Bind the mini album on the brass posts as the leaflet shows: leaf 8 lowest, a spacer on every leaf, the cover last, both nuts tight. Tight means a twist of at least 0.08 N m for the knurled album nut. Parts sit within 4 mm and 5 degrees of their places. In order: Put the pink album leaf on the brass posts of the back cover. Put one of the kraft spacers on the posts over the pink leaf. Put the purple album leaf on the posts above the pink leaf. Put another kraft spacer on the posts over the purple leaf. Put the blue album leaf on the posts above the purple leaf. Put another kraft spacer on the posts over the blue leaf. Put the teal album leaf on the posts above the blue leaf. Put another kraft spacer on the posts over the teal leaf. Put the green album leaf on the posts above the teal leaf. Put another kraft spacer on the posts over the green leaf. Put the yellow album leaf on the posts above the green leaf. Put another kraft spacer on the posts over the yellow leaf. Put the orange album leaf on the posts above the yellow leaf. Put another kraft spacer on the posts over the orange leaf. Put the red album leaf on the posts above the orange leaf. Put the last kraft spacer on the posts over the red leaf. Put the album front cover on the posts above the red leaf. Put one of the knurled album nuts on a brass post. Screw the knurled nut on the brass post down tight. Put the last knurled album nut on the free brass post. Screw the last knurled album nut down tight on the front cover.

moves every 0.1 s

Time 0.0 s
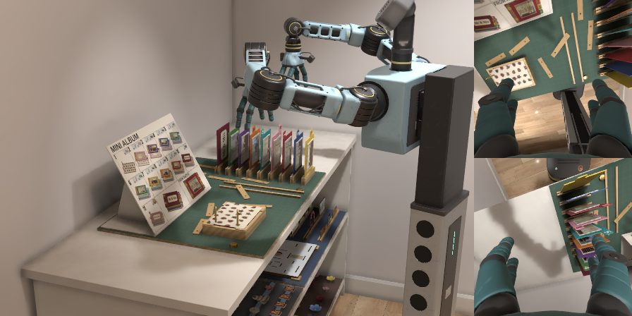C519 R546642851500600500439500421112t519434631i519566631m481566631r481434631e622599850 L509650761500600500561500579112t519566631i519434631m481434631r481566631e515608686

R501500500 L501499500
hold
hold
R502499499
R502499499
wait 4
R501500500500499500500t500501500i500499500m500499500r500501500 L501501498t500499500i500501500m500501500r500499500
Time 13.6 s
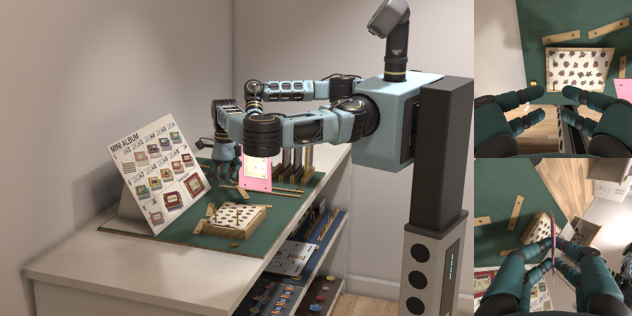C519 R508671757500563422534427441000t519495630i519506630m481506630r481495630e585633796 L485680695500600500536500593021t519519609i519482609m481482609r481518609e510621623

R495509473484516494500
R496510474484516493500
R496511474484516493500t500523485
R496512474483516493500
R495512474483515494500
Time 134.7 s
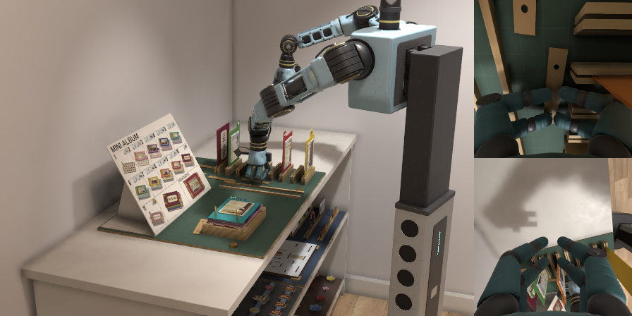C519 R539661876493600506578509438012t519486631i519514631m481515631r481486632e616582856 L513722808500600500536500593004t519513606i519493601m481493601r481507601e526629742

Lt500504503i500490508m500490508r500510508
Lt500506504
Lt500507505
Lt500507505
L502500499t500502501i500499501m500498502r500501501
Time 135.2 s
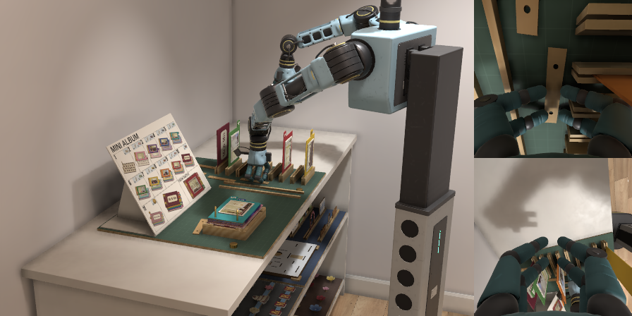C519 R539660876493600506578510438012t519486631i519514631m481515631r481486632e615582856 L513722807500600500536500593017t519517610i519484608m481486607r481516608e526629742

Lt500498498i500503499m500502500r500497499
Lt500494496i500507496m500505498r500493496
L502500499t500492495i500510494m500509496r500490494
Lr500491495
Lt500501502i500498503m500496504r500503503
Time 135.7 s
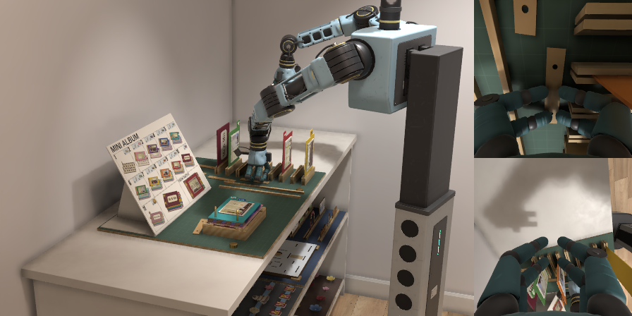C519 R540661876493600506578509438012t519486631i519514631m481515631r481486632e615582856 L513722808500600500536500593010t519513607i519487607m481493604r481511606e526629742

Lt500505503i500495503m500490505r500508504
Lt500506503i500494503r500509504
L502501498t500506502m500492503r500505502
L502501498i500498500m500493503r500502500
Lm500494503
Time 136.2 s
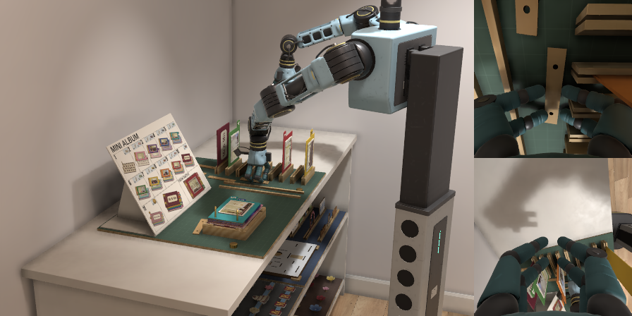C519 R540660876493600506578510438012t519486631i519514631m481515631r481486632e615582856 L513722807500600500536500593020t519518609i519482610m481485607r481518610e526629742

Lm500494504
Lm500499501
hold
Lm500501500
hold
Lt500501501
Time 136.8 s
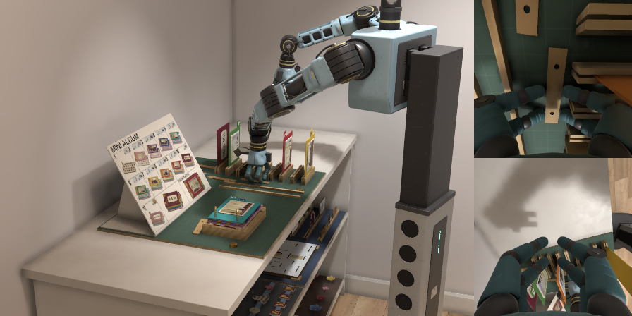C519 R540660876493600506578510438012t519486631i519514631m481515631r481486632e615582856 L513722807500600500536500593020t519518609i519482609m481482609r481518609e526629742

Lt500498501i500503500m500504500r500497500
Lt500495500i500505500m500505500r500495500
Lm500505500
Lt500495500i500505500m500505500r500495500
Lt499500500i500505500m500499500r500500501
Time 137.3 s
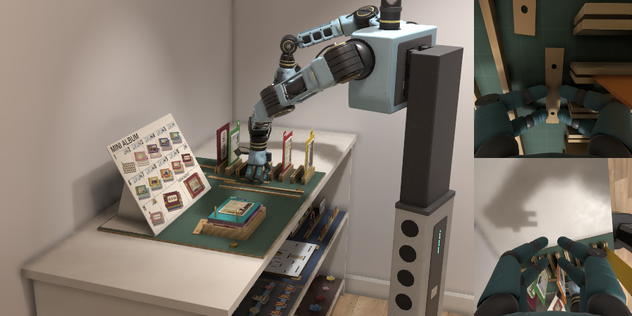C519 R540660876493600506578509438012t519486631i519514631m481515631r481486632e615582856 L513722808500600500536500593011t519514609i519487609m481486609r481514609e526629742

Lt500499499i500502499m500502499r500498499
Lt500497498i500504498m500504498r500495498
Lr500495497
Lm500504498
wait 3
L502497497
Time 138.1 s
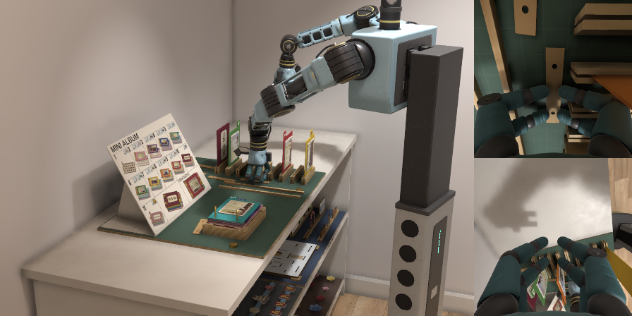C519 R540660876493600506578509438012t519486631i519514631m481515631r481486632e615582856 L513722808500600500536501593010t519514609i519488609m481487608r481513609e526629742

L501492497
L500486496501501500500
L499481493502503499500
L492478483503509498500
L484475474504516497500t500498499i500503498m500503499r500497499
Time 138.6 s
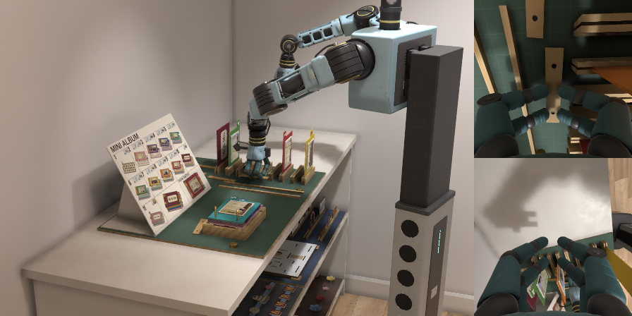C519 R540660876492600506578510438012t519486631i519514631m481515631r481486632e616582856 L511716805501600502541498591009t519513609i519488609m481487609r481513609e520626737

L477470470504521496500m500503498
L474463471505523496500i500504497m500504498r500496498
L472457474505524495500
L470453478505524495500
L466454483505523495500m500504497
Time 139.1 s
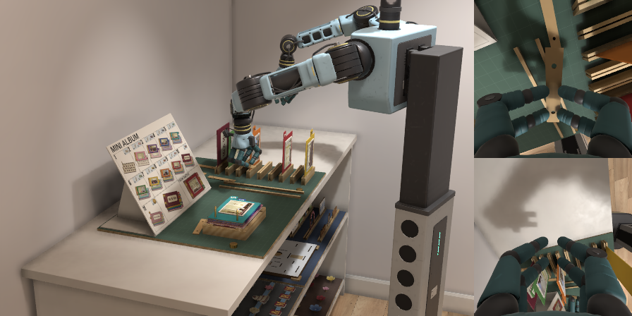C519 R539660876493600506578509438012t519486631i519514631m481515631r481486632e615582856 L500699794508599508569489572009t519513609i519488609m481488609r481513609e507618720

L464458488504522496500
L468470492503518497500
L477483496502513498500
L488494498
L495498499501503499500
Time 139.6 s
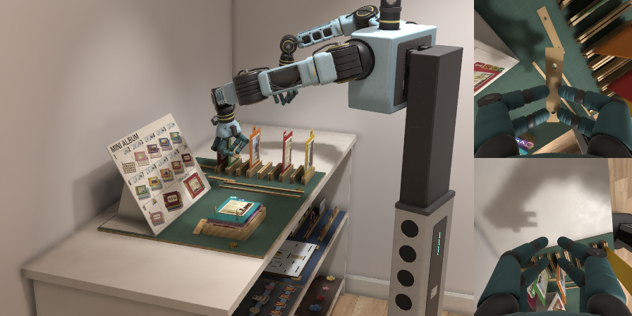C519 R539660876493600506578509438012t519486631i519514631m481515631r481486632e615582856 L489690792514599509582483555009t519514609i519488609m481488609r481513609e505613717

Li500503498m500503498r500497498
hold
hold
B500500501
B499501507
B497502519
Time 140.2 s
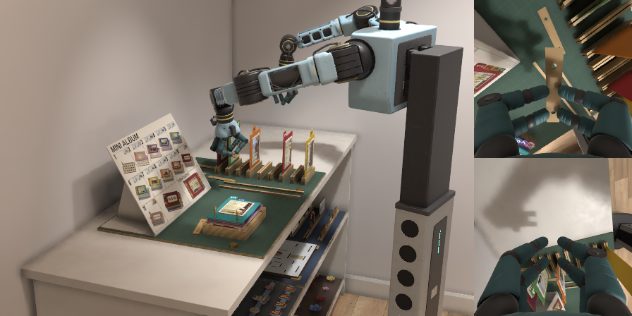C519 R538660875492600506578509438012t519486631i519514631m481515631r481486632e615582856 L489690791514599510581483555009t519513609i519488609m481488609r481513609e505613716

B495503532
B493504545
B492506556
B490507564
B489507570
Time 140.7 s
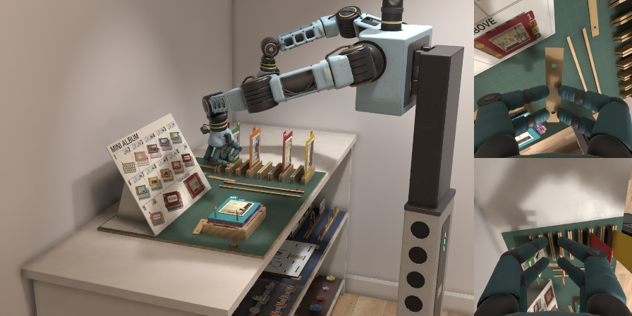C519 R517660855492600504588509453012t519486631i519514631m481515631r481486632e596582849 L483690763512599512571483569009t519514609i519488609m481488609r481513609e512613692

B488507575
B489507576
B489507575
B489507571
B490507564
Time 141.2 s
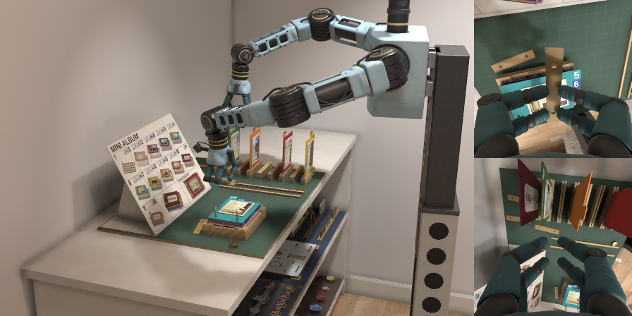C519 R492660815491600502597509479012t519486631i519514631m481515631r481486632e569582832 L484690718508598515549483585009t519514609i519488609m481488609r481513609e532613658

B492506555
B493504544
B495503532
B497502519
hold
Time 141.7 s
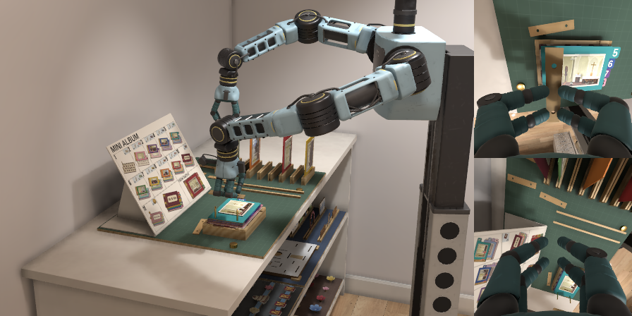C519 R483660792491600501599510493012t519486631i519514631m481515631r481486632e556582819 L490690694506598516536483592009t519514609i519488609m481488609r481513609e546613642

hold
hold
hold
hold
hold
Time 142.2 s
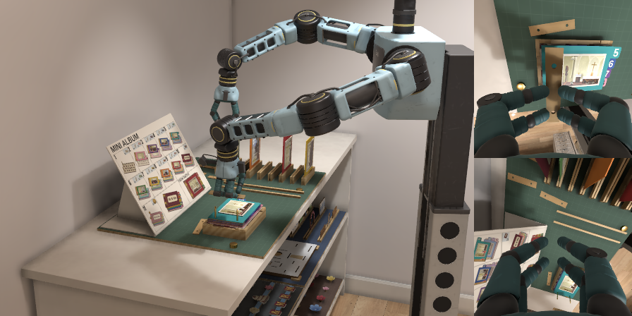C519 R483660792491600501599509493012t519486631i519514631m481515631r481486632e556582820 L489690694506599516536483592009t519514609i519488609m481488609r481513609e546613642

R504500512500502500500 L502488499
R506501526500505500500 L501482500
R509503542500507500500 L501498501
R511503552500509500500 L501522501
R512504558500510500500 L502534500
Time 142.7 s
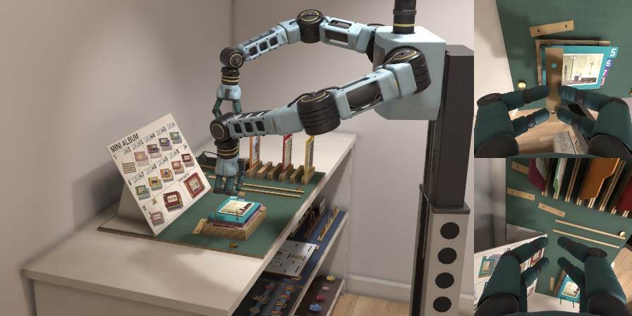C519 R485661804491600501599510486012t519486631i519514631m481515631r481486632e560583826 L490690694506598516536483592009t519514609i519488609m481488609r481513609e546613642

R512504560500511500500 L501529500r500496497
R512505561500511500500e518510521 L501517499r500495497
R513505561501511500500e517512519
R512504559501510500500e514512515 Li500502498r500496497
R511504552501510500500e510509510
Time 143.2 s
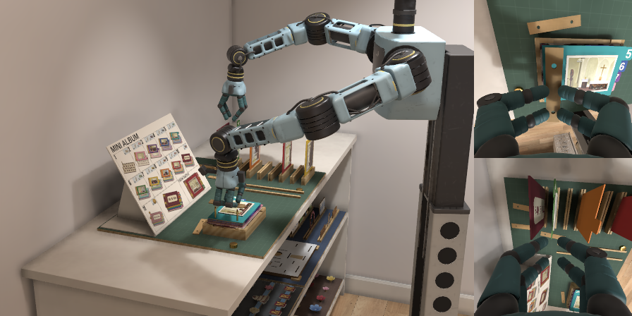C519 R490663830491600502595510471012t519486631i519514631m481515631r481486632e569586835 L489697694506598516536483592009t519513609i519488609m481488609r481513609e546617645

R508509537501507500500e503508504
R505513520501505501500 L501500499
R503512507 L501500499
hold
hold
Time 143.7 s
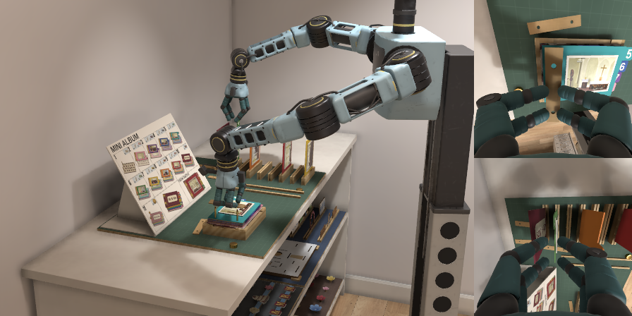C519 R492668840490599504593510464012t519486631i519514631m481515631r481486632e570589837 L489698694506599516536483592010t519513609i519487609m481487609r481513609e546617645

R502499499500500500500
hold
hold
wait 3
R501498498
hold
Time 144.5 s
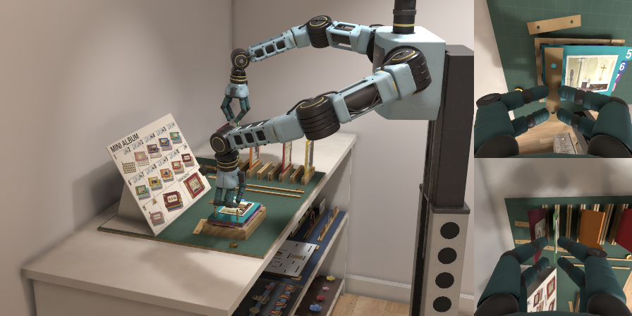C519 R492668840491599504593510464012t519486631i519514631m481515631r481486632e570589837 L489697695506599516536483592010t519513609i519487609m481487609r481513609e546617645

hold
hold
hold
L501501499
L501503499
L501504499
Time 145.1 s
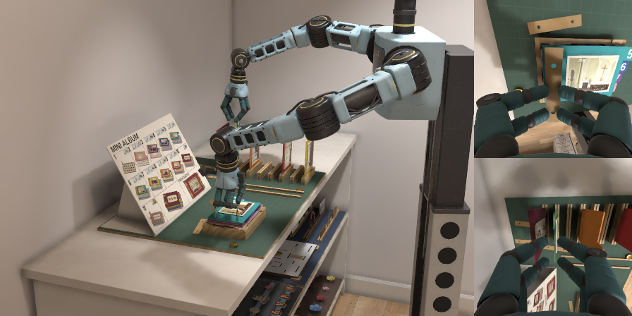C519 R492668840491599504593510464012t519486631i519514631m481515631r481486632e570589837 L489698694506599516536483592010t519513609i519487609m481487609r481513609e546617645

L501504500
L501504500
L501504500501499500500
L500505499
L500504499
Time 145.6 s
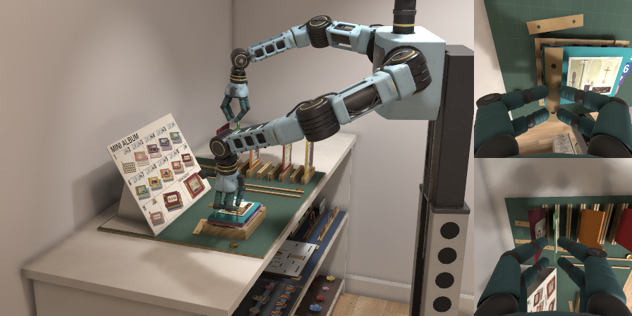C519 R492668840491599504593510464012t519486631i519514631m481515631r481486632e570589837 L489700695506598517535482592010t519513609i519487609m481487609r481513609e546618646

L502504499
L503503499
L502503499
L501503499
L500503498
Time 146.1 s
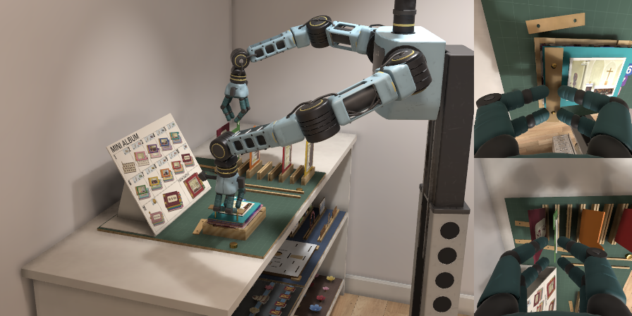C519 R492668840491599504593510464012t519486631i519514631m481515631r481486632e570589837 L489702695506598517535482592010t519513609i519487609m481487609r481513609e546619647

L500503498
L501502498i500503499
L502502498m500504498r500495497
L502501499m500504497
L501501500
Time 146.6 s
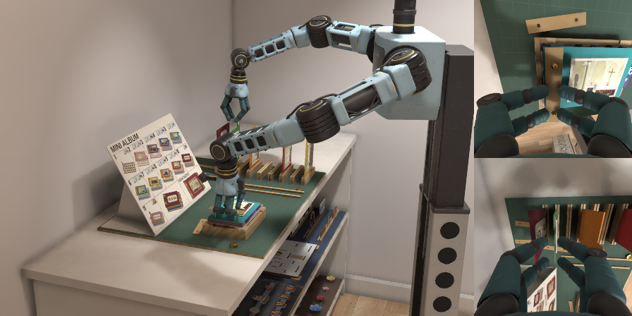C519 R492668840491599504593510464012t519486631i519514631m481515631r481486632e570589837 L489703695506598517535482592009t519513609i519488609m481487609r481513609e546619647

L502502500
L503502499
Lt500499499i500502499m500503498r500496497
L501501499
Lt500498499
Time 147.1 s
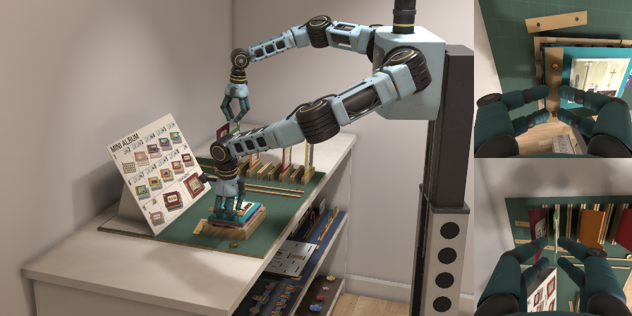C519 R492668840491599504593510464012t519486631i519514631m481515631r481486632e570589837 L489704695506598517535482592010t519513609i519488609m481487609r481513609e546620647

Li500503498m500504497r500495497
Lt500499500i500502499m500503498r500496498
hold
hold
R501510499 L502504499497500501500
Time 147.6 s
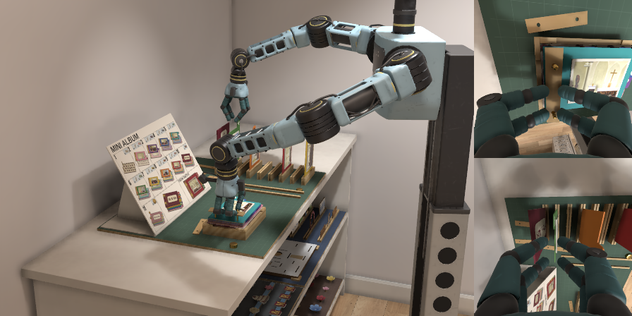C519 R492668840491599504593510464012t519486631i519514631m481515631r481486632e570589837 L489704695506598517535482592010t519513609i519488609m481487609r481513609e546620648

R501519499 L502508499493500503500
R501526499 L501511499491500504500
R501526500 L501511499490500504500
R501523499 L501510499491500503500
R502518499 L501508499492500503500
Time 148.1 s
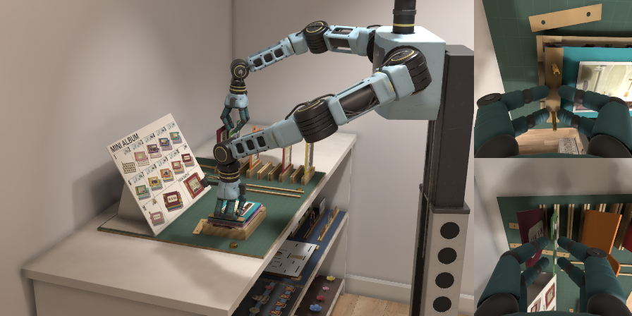C519 R491678840491600503593510464012t519486631i519514631m481515631r481486632e568593835 L489709694502600504535495593009t519513609i519488609m481487609r481513609e545620651

R502510499 L501505499
hold
Lt500498499r500496497
Rt500505500i500495500m500494500r500506500 Lt500499499r500497498
Li500501500m500501500r500499500
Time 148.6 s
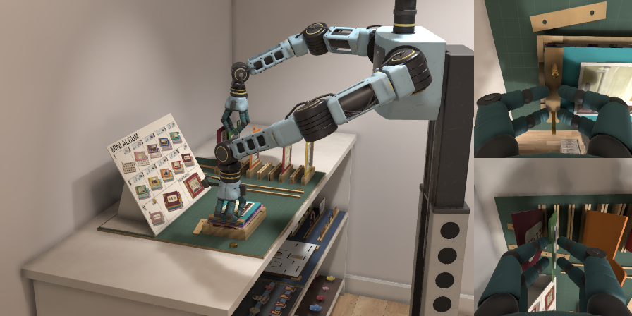C519 R492680840490599504593510464008t519488631i519512631m481513631r481488632e568595834 L489709694500600501535499594010t519513609i519488609m481487609r481513609e545621653

Rt500505500i500495500m500494500r500506500 Lt500501500i500499500m500499500r500501500
Rt500505500i500495500m500494500r500506500 Lt500504500i500496500m500496500r500504500
R501499498t500505500i500495500m500494500 Lt500505500i500495500m500495500r500505500
Rt500502499i500496498m500496498r500505498
Rt500511494i500482490m500481489r500519489
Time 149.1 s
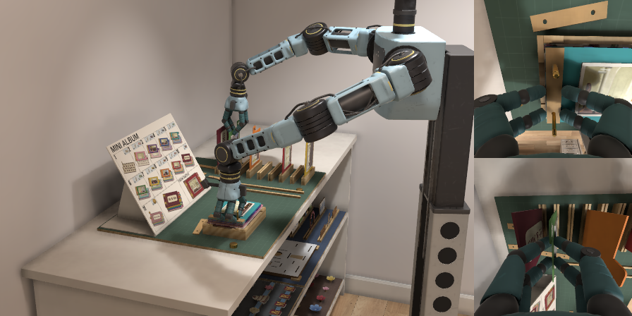C519 R492680840491599504593510464000t519493631i519508631m481508632r481493632e568595834 L489710694500600501535499594018t519518609i519483609m481483609r481517609e545621653

Rt500520486i500469478m500468477r500532476 Lr500502500
Rt500525483i500464471m500463470r500537469 Lt500501501
Rt500523484i500465472m500464471r500537470 Lr500502501
Rt500523485i500466473 Lr500500501
Rr500536471
L502498499
L502488499
L502474499
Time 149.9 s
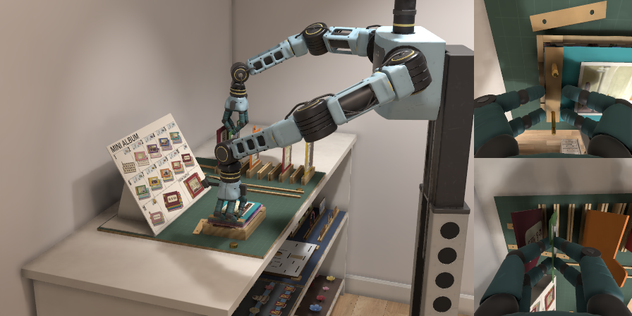C519 R491680840491600503593510464000t519494629i519506630m481506630r481495631e568595834 L489709694500600501535499593020t519519610i519483609m481482609r481518609e545620652

L500458499i500499500m500499500
L499448500
L496445501
L494447502499501500500t500500499
L494457502
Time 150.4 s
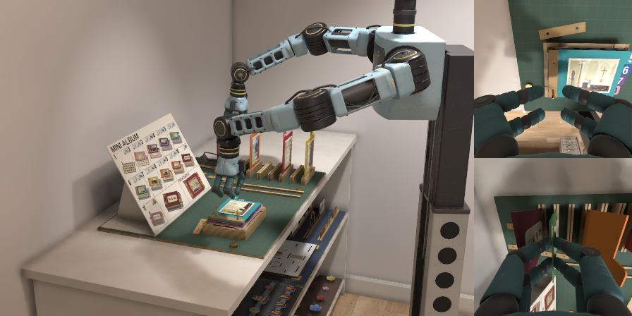C519 R492680840491600503593510464000t519494629i519506630m481506630r481495631e568595834 L488689695499600501536499593021t519519609i519482609m481482609r481518610e543611646

L495467502
L497481502
L499491500
hold
hold
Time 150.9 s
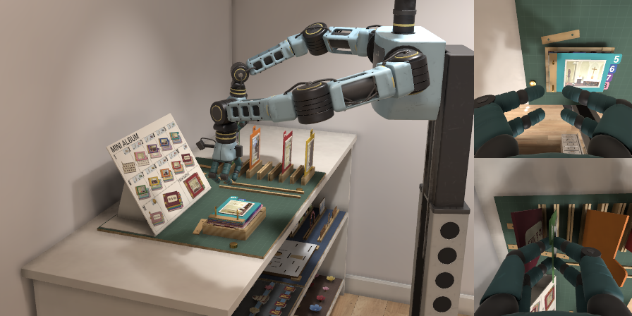C519 R491680840491600503593510464000t519494629i519506630m481506630r481495631e568595834 L486680696500600500536500593021t519519609i519482609m481482609r481518610e542607646

hold
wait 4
R501492500499500496500
R500485500498500492500
R500477499497500492500
R500472497497500494500
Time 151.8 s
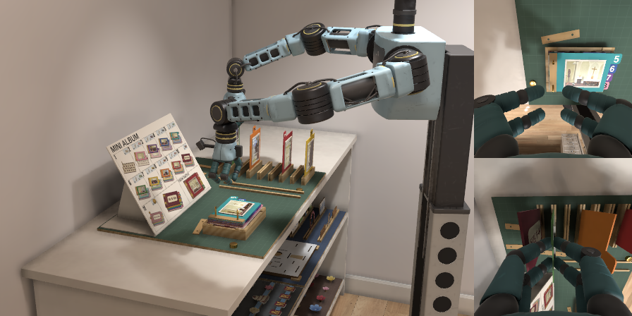C519 R491676840498600501593502464000t519495629i519506630m481506630r481495631e565595832 L486680696500600500536500593021t519519609i519482609m481482609r481518610e542607646

R497471488497501496500
R493473476497503497500t500522486r500536470
R487480460495505497500
R482487448494507497500
R481493439491508496500
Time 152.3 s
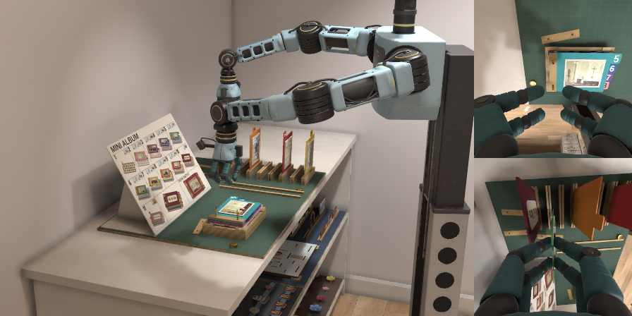C519 R486667826502600494591495458000t519494629i519506630m481506630r481495631e560592827 L486680696500600500536500593021t519519609i519482609m481482609r481518610e542607646

R484496436489510495500
R491498438487512494500
R498499442486514494500
R504500448484515494500
R508501454483515493500
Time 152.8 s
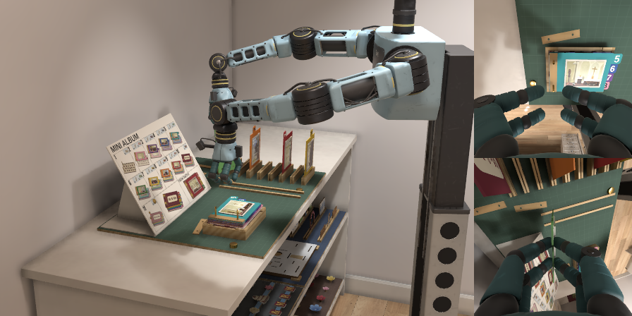C519 R482666801508596473581478445000t519494629i519506630m481506630r481495631e554596816 L486680695500600500536500593021t519519609i519482609m481482609r481518610e543607646

R511503459483515493500
R513503462483515493500
R514504464483516493500e505506509
R515503465483516493500e506507511
R515504466484516492500
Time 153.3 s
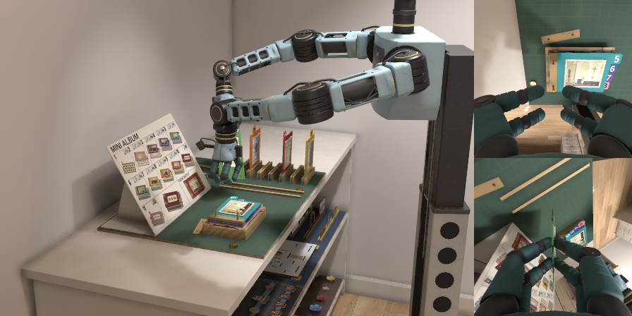C519 R487668784509586449563456436000t519494629i519506630m481506630r481495631e556598819 L486680695500600500536500593021t519519609i519482609m481482609r481518610e543607646

R516504465483515492500
R516505465483515493500
R515505466483515493500
R514506466483516493500
R513506466483516493500
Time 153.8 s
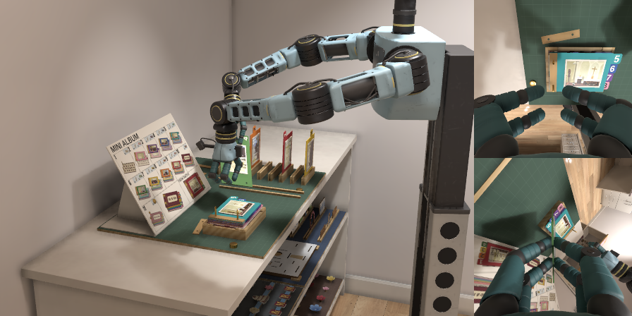C519 R492670769503570429543435438000t519495629i519506630m481506630r481495631e560603825 L486680695500600500536500593021t519519609i519482609m481482609r481518610e543607646

R513507466484516493500
R513508466484515493500
R513510467483515493500
R512511468483516493500
R511512468483516493500
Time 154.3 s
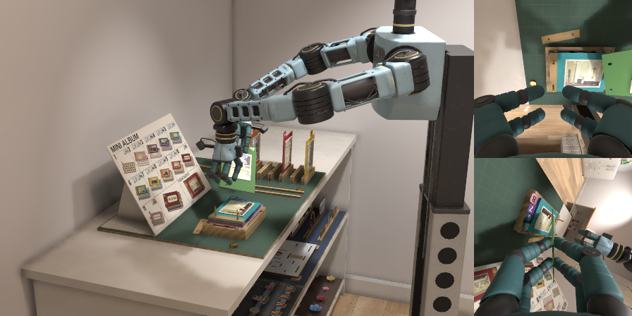C519 R496674754492551415522417448000t519495629i519506630m481506630r481495631e564611828 L486680695500600500536500593021t519519609i519482609m481482609r481518610e542607646

R511512468483516493500
R511513468483516493500
R510514468484516493500
R510515469484516493500t500521487i500466474m500464470
R509515468484515494500
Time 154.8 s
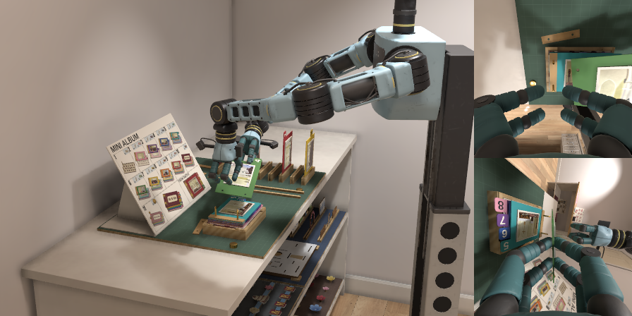C519 R499679740476532408502406467000t519494629i519506630m481506630r481495631e569623826 L486680695500600500536500593021t519519609i519482609m481482609r481518610e542607646

R506520469486514494500
R502524471488512495500
R500522478492509497500
R500517485495506498500
R500509493
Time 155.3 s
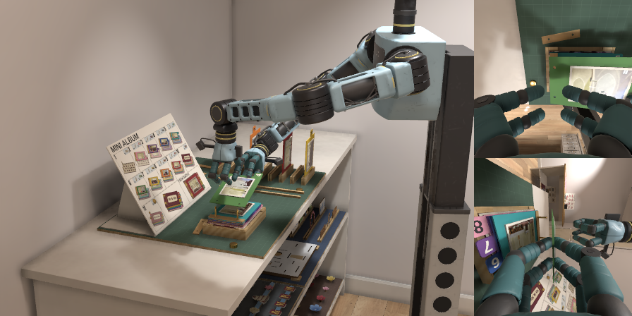C519 R499687730465520408493402481000t519494629i519506630m481506630r481495631e573636818 L486680695500600500536500593021t519519609i519482609m481482609r481518610e542607646

hold
R501501499
hold
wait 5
R501499502
hold
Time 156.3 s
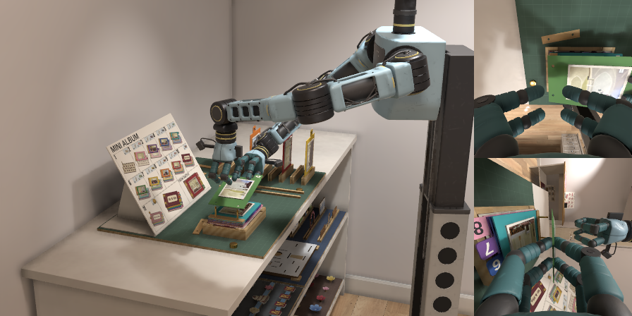C519 R499688729464520409492402481000t519494629i519506630m481506630r481495631e573637817 L486680695500600500536500593021t519519609i519482609m481482609r481518610e542607646

hold
hold
hold
R501501500
R501504500
R501505500500501500500
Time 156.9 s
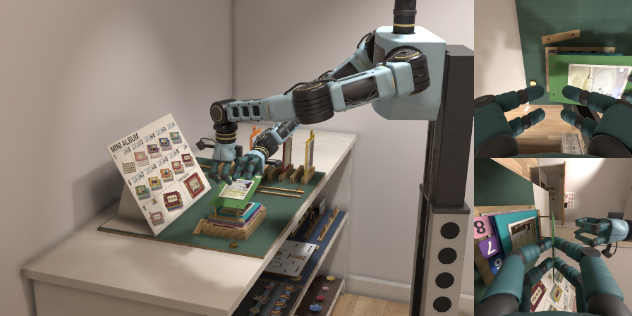C519 R499689730464520409492402481000t519494629i519506630m481506630r481495631e573638817 L486680695500600500536500593021t519519609i519482609m481482609r481518610e542607646

R500506500
R500505500
R500504500
R501503500
R502502500t500521488m500463469r500537469
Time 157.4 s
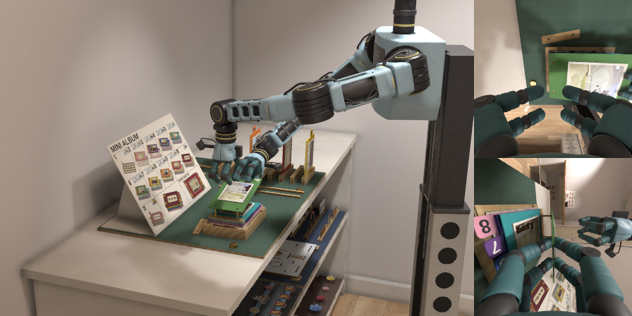C519 R499691730464520409492402481000t519494629i519506630m481506630r481495631e573639815 L486680695500600500536500593021t519519609i519482609m481482609r481518610e542607646

R502501501
R501500501501500500500
R501500501
R502500500
R502500500501500500500
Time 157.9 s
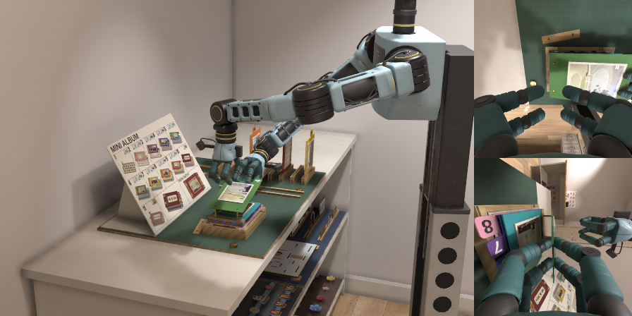C519 R499691730464521409492402481000t519494630i519506630m481506630r481495631e573639815 L486680695500600500536500593021t519519609i519482609m481482609r481518610e542607646

R501500499
R499500499501500500500
R499500499
R501500499501500499500
R503500499
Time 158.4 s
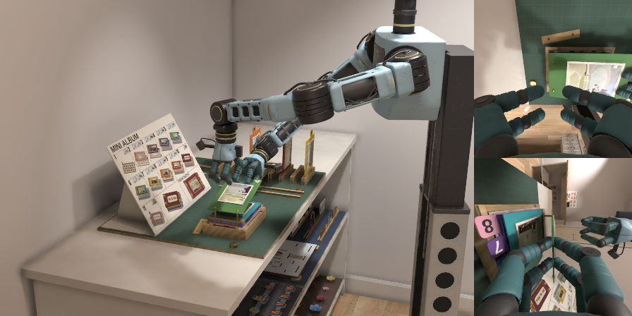C519 R499692729464522409491403479000t519494630i519506630m481506630r481495631e573639815 L486680695500600500536500593021t519519609i519482609m481482609r481518610e542607646

R502500500
R500500501501500500500
R501500501
R503500501
R503500501501500500500
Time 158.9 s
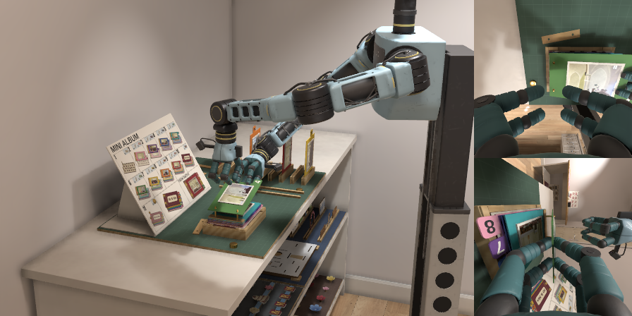C519 R499692730464523410491403478000t519494630i519506630m481506630r481495631e573638815 L486680695500600500536500593021t519519609i519482609m481482609r481518610e542607646

R501500501
R500501500501500500500
R500503499
R501505499
R501507499
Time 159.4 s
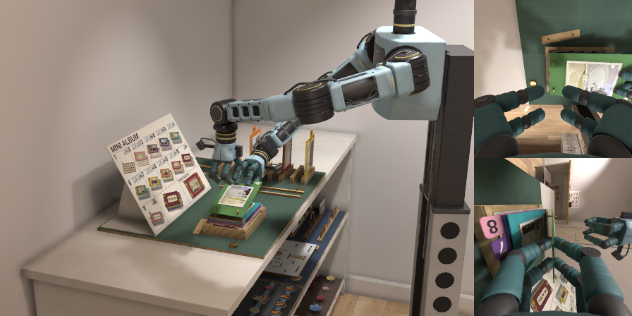C519 R499694729464524410491403477000t519494630i519506630m481506630r481495631e573638815 L486680695500600500536500593021t519519609i519482609m481482609r481518610e542607646

R501505500
hold
hold
R501500500
hold
hold
